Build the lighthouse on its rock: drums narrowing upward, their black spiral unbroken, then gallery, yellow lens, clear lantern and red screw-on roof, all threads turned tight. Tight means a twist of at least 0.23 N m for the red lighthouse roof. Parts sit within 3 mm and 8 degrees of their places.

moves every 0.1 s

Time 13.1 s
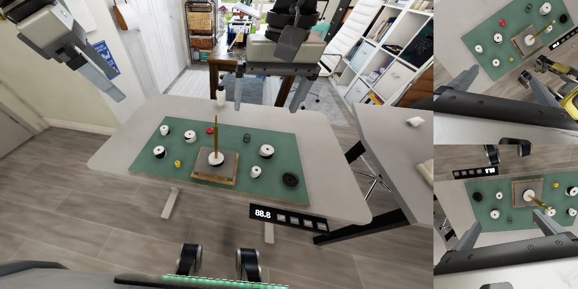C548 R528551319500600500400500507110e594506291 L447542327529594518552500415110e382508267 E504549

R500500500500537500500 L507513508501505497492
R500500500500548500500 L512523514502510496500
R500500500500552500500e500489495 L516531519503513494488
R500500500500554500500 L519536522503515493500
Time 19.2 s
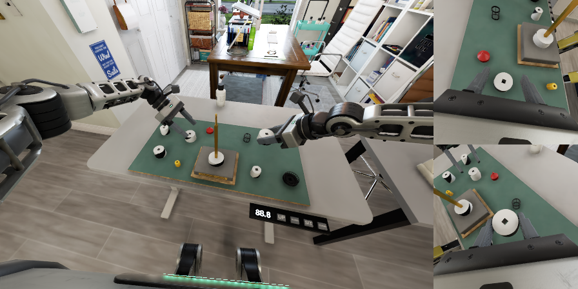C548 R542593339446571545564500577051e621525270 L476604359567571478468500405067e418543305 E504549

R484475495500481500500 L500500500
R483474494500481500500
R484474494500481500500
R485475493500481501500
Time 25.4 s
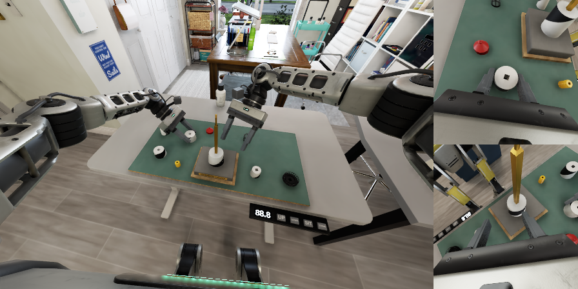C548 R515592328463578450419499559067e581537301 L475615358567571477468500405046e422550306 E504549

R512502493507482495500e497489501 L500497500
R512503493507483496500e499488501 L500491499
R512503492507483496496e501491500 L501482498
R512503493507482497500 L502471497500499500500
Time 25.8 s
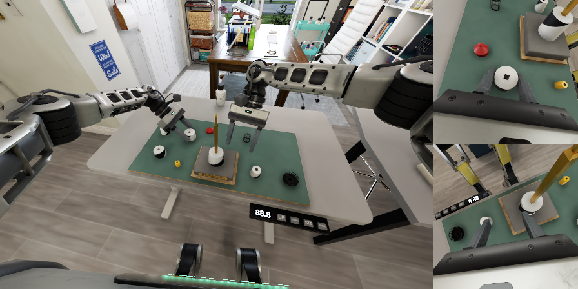C548 R520593326479584451408500539067e580532301 L476612358567571477468500405046e419547305 E504549

R511503493508482498495 L505462495500498500500
R511503493508483498500 L508457491500497500500
R511503494508483498500 L511453487500496500500e477470491
R511503494508483499500 L513452484500495500500e478469490
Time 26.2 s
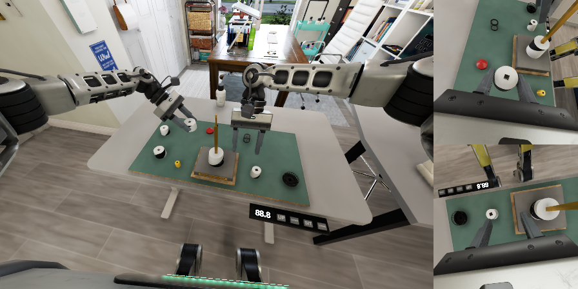C548 R525595322496591459400500510061e583530301 L479593354568571481473500404046e410536302 E504549

R510502494508483500500 L514453483500495499500e481472488
R510502494508483500500 L514453483500495499500
R509503494508483501497 L514453483499495500500
R509503494508482502500 L515453483499495500500
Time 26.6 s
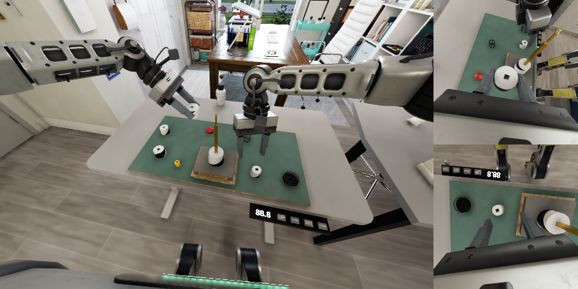C548 R529595320505596471401500484058e587527299 L485572347569571487481500402046e403524298 E504549

R509504495507482502500e510493495 L516456481500495500500
R509504495507483502500e512495494 L518461478500495500500
R508505495508483503500e514499493 L520470476500495500500
R507507495507483503500e513499493 L522480474500496499500
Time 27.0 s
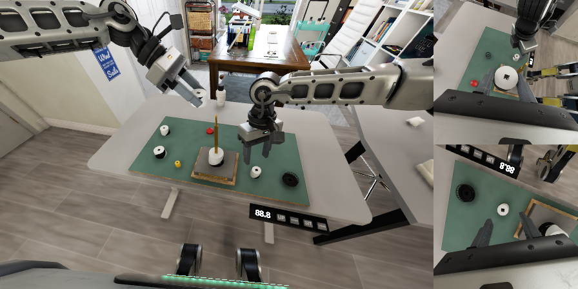C548 R533598318507598484409500458058e593527296 L493556338570571492489500401046e401515294 E504549

R506508496507483504497e512502493 L522489473499496499500
R504509497507483504500e514502492 L520496475499497500500
R504510498506484505500e511504493 L517499479500498500500
R503513498505485505500e511507493 L511501486
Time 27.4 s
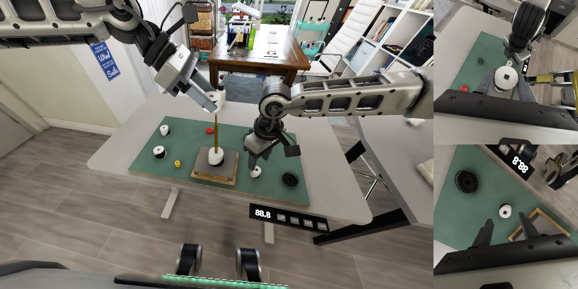C548 R535601316504600495423500437055e598527293 L502553327570571495493500400046e401510293 E504549

R502513498504488503500 L506502492
R501511499502493502500
R500507500501497501500
R500504500
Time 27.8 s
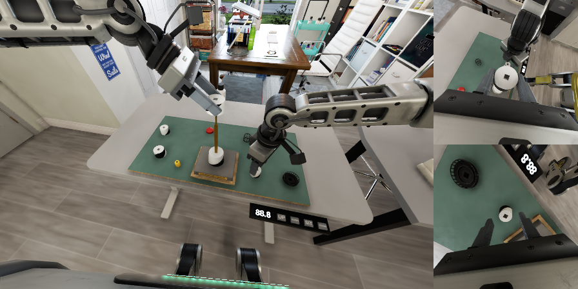C548 R536605316500600499431500428055e600529292 L503553325571571495494500400046e401510293 E504549

L500499500
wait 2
L500500500
hold
L500502500500499500500
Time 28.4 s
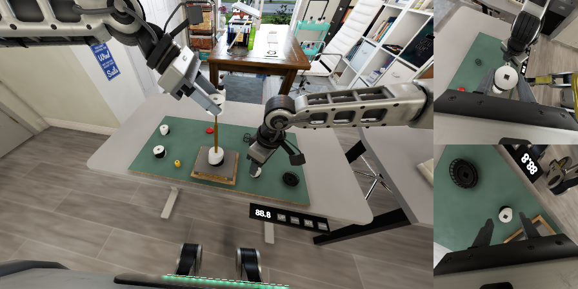C548 R536606316500600500431500427055e600529292 L503553325571571495494500400046e401510293 E504549

L500505500
L500507500
L500508500
L500511500
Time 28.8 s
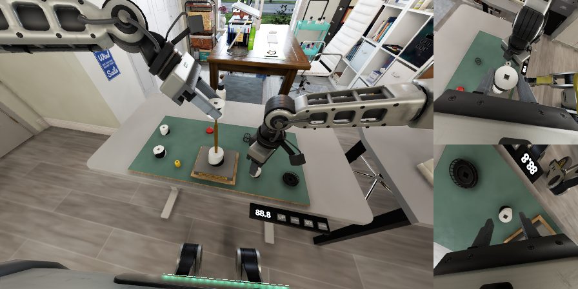C548 R536606316500600500431500427055e600529292 L503556325571571496494500400046e401511293 E504549

L500518500
L500524500
L500528500
L500533500e501511505
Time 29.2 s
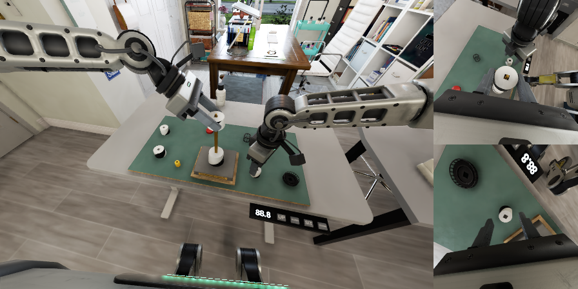C548 R536606316500600500431500427055e600529292 L503567325571571496494500400046e401515294 E504549

L500539500e502513506
L499544500e504517507
L499547500
L499543500
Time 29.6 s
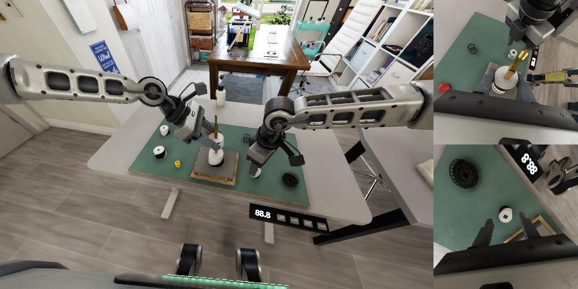C548 R536607316500600500431500428055e600530292 L503585325571571496494500400046e403523297 E504549

L500534500
L499523500
L499513500
hold
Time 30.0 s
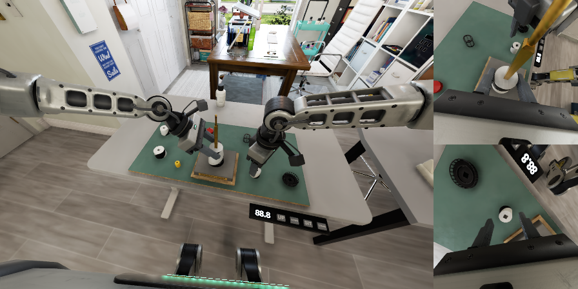C548 R536607316500600500431500427055e600530292 L503596325571570496494500400046e404529299 E504549

L500501500
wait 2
L500501501500500500516
hold
L500500500
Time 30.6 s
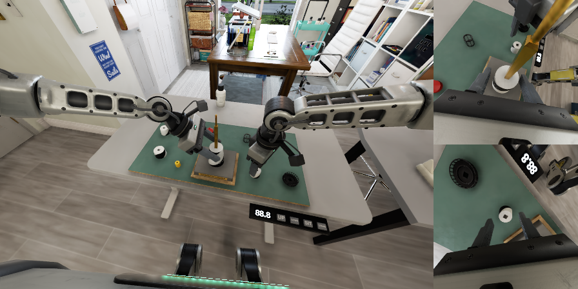C548 R536607316500600500431500427055e600530292 L503596325571571496494500400062e404529299 E504549

hold
L500499500
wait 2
L500499500
L497497500
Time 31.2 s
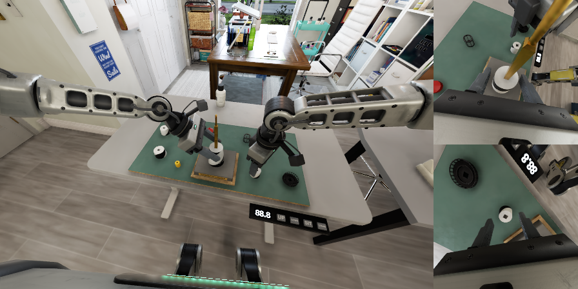C548 R536607316500600500431500427055e600530292 L503596325571571496494500400062e404529299 E504549

L493494500
L486487501
L477480502
L468480504
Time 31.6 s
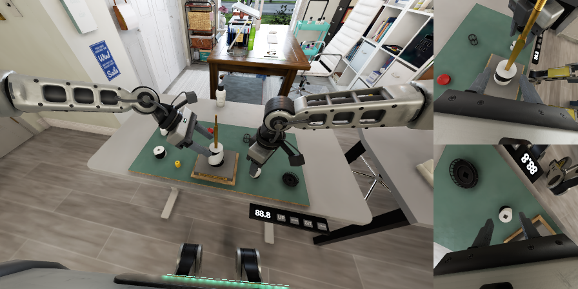C548 R536607316500600500431500427055e600530292 L497590326571571496495500400062e399528295 E504549

L461484507500499500500
L456493509e476500475
L453503512500498500500
L451510514500497501500
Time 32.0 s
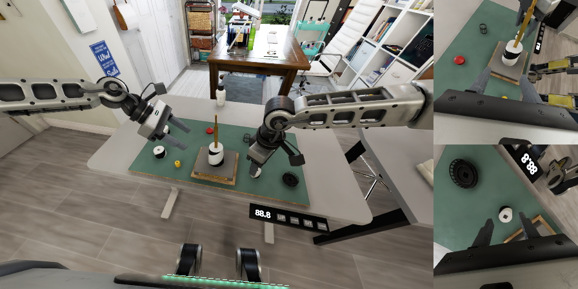C548 R536606316500600500431500427055e600530292 L476587330571570498497500400062e388528284 E504549

L450514515
L452518514500498500500
L455520514499497500500
L462523512
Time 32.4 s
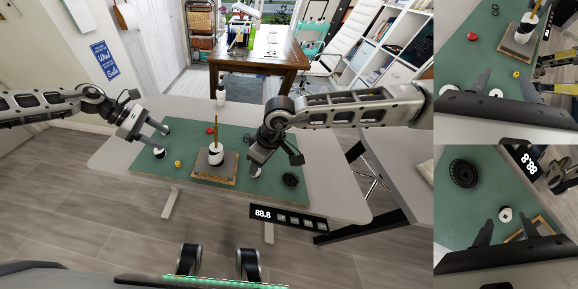C548 R536606316500600500431500427055e600530292 L455595336571571500501500400062e383533277 E504549

L472526508500498500500
L482524505
L491517503e502503503
L498510501
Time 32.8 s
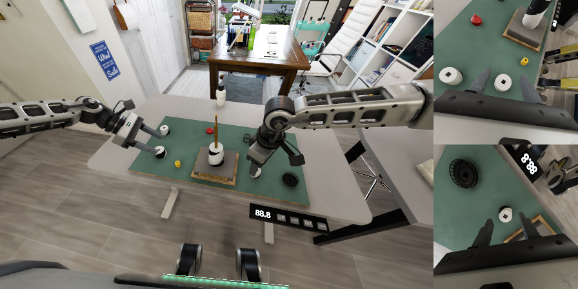C548 R536607316500600500431500427055e600530292 L449604338571570501502500400062e383536277 E504549

L500504501
hold
hold
hold
L500503500500500500496
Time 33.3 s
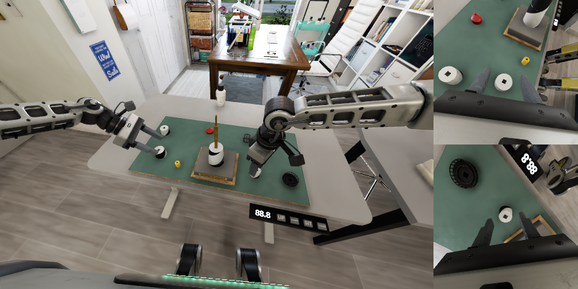C548 R536607316500600500431500427055e600530292 L449605338571571501502500400062e383536277 E504549

L500507499
L500512499500500500496
L499516499
L499517500
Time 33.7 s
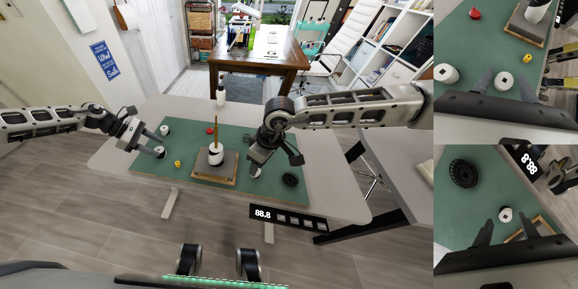C548 R536607316500600500431500427055e600530292 L449610338571571501502500400054e384538278 E504549

L500516500500499500496
L500511500
L500506500
L500503500
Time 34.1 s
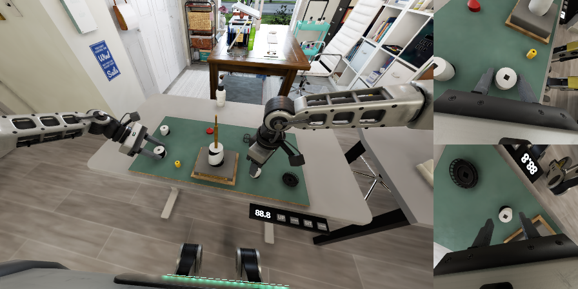C548 R536607316500600500431500427055e600530292 L448615338571571502503500400050e385540279 E504549

hold
hold
L500500500500500500496
hold
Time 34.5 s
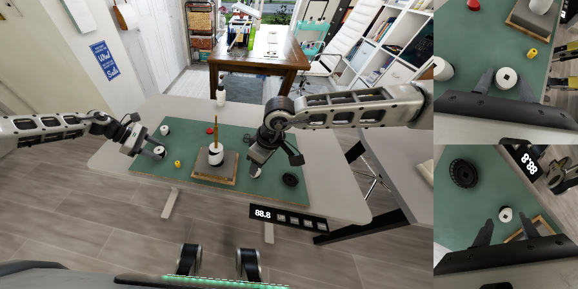C548 R536607316500600500431500427055e600530292 L448615338571571502503500400047e385541279 E504549

L500500500500500500496
hold
L500500500500500500496
hold
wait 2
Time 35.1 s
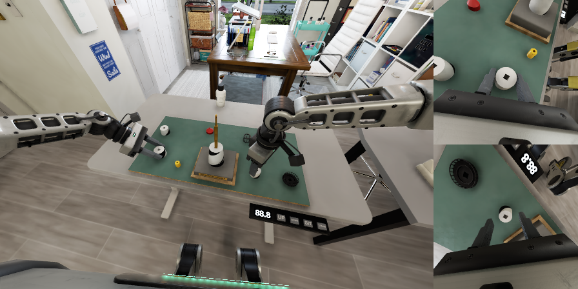C548 R536607316500600500431500427055e600530292 L448615338571571502503500400042e385541279 E504549

L500493500500500500496
L501485500
L505474499
L509464498
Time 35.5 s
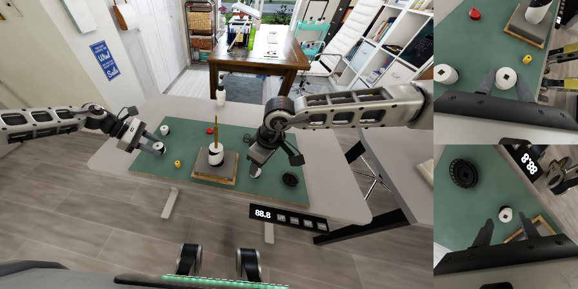C548 R536607316500600500431500427055e600530292 L450607338571571502503500400042e384538277 E504549

L516458496500499500500e495481495
L523455495500498500500
L528454494500498500500
L530454493500498500500
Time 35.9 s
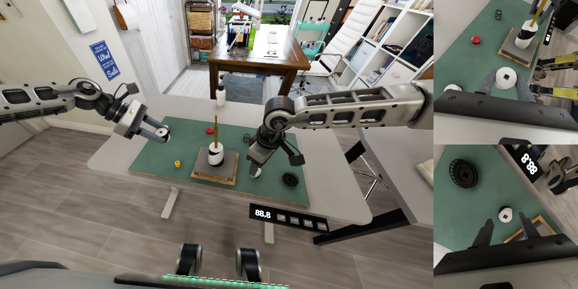C548 R536607316500600500431500427055e600530292 L460587335570571504506500400042e382530275 E504549

L531454493
L531454493500498500500
L532455493
L532456492499498499500e509479509
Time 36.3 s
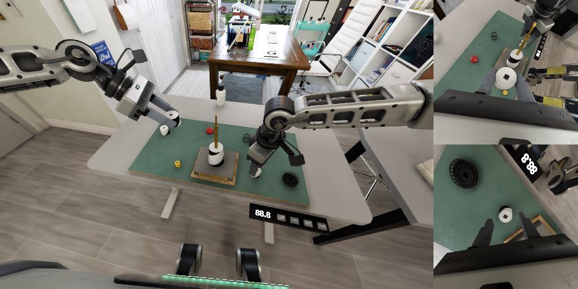C548 R536607316500600500431500427055e600530292 L472570333570571506508500400042e384523277 E504549

L534460492499498499500e512476511
L536466492500498500500
L537475491500498500500
L538484491
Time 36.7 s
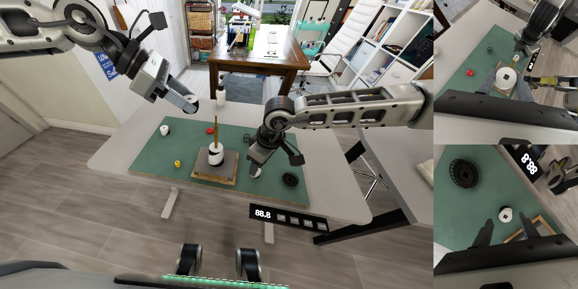C548 R536607316500600500431500427055e600530292 L490554329570571508511500401042e390514283 E504549

L536492492500499499500
L533498492
L524501494500499500500
L515502497500499500500
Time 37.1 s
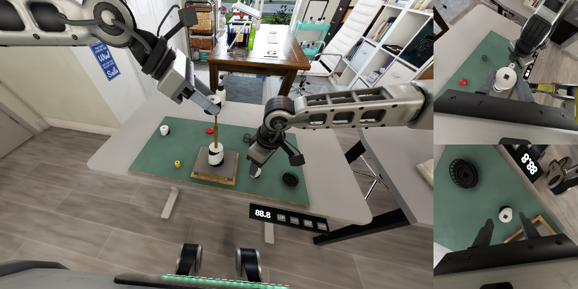C548 R536607316500600500431500427055e600530292 L502553326570571509513500401042e398509289 E504549

L507501498
hold
L500500500
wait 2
L500503500
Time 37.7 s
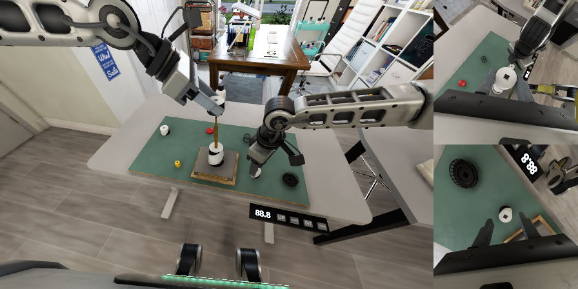C548 R536607316500600500431500427055e600530292 L503554325570571509513500401042e400508290 E504549

L500506500
L500507500
L500507500
L500512500
